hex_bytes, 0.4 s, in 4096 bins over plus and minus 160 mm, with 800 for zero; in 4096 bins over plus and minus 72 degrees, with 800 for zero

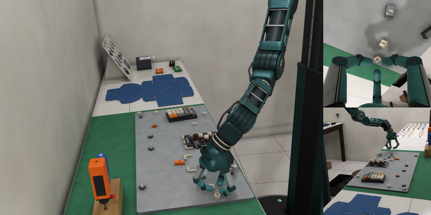R 111 626 787, 0 100 0, 100 0 3, 25, tips 0 -21 136, 18 10 137, -18 10 137. Base. Camera 663, -4 39 92, 100 9 0

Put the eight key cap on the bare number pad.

8017FE90E800800800D4D800800800800800800800800800800800800
